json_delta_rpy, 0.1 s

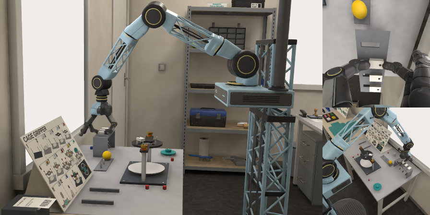R 779 -123 112, 0 0 -100, 100 -9 0, 29, tips 0 -27 157, 30 104 172, 0 25 159, -30 104 172. Base. Camera 515 1873 574, -3 -99 -15, -100 2 3

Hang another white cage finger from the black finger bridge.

{"arm": {"position": {"x": 0.1, "y": 0.0, "z": 4.4}, "grip": 0.09, "index": {"index_x": 0.0, "index_y": -1.0, "index_z": 0.2}}}
